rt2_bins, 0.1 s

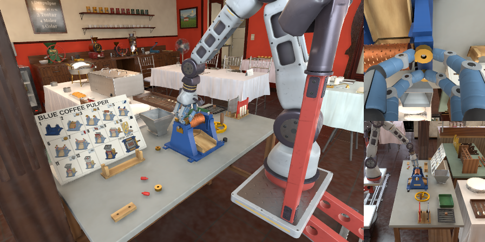R 766 52 182, 26 0 -97, 3 100 1, 21, tips 18 -19 147, 18 18 146, -18 7 143, -18 -9 143. Base. Camera 107 699 550, 67 -64 -38, -70 -71 -3

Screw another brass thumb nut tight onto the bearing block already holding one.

0 128 126 128 128 129 98 243 128 128 128 128 128 128 128 128 128 128 127 128 128 128 128
